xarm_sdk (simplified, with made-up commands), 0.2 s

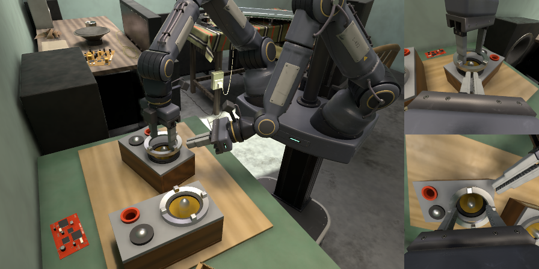R 549 -187 153, 0 0 -100, -3 100 0, 67. L 494 -124 140, 57 -73 -38, -79 -62 0, 5. Camera 941 329 632, -60 -55 -59, -68 73 1
right.set_servo_cartesian([548.6, -187.1, 152.6, 179.8, -0.3, -178.3])
right.set_gripper_position(518)
left.set_servo_cartesian([494.2, -124.4, 140.5, -179.7, -67.7, -52.2])
left.set_gripper_position(42)

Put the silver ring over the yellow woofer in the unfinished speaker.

right.set_servo_cartesian([548.5, -188.1, 140.7, 179.8, -0.3, -178.4])
right.set_gripper_position(543)
left.set_servo_cartesian([494.2, -124.4, 140.2, -179.6, -67.7, -52.3])
left.set_gripper_position(59)
